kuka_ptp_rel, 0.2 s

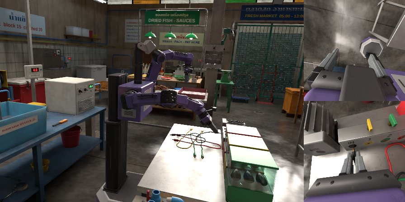R joints 105 22 66 93 39 73 66, 634 -49 853, 67 -2 -75, -3 -100 0, 13. L joints 167 -14 -52 98 50 -103 -20, 364 460 1112, 0 0 -100, 0 -100 0, 94. Torso joints 630. Base. Camera 539 -1496 1357, -24 95 -22, 97 25 5

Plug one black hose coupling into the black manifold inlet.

R: PTP_REL {A1 -0.54, A2 -0.52, A3 0.26, A4 -2.06, A5 0.53, A6 -1.09, A7 -1.04}
R: GRIP(0.0)
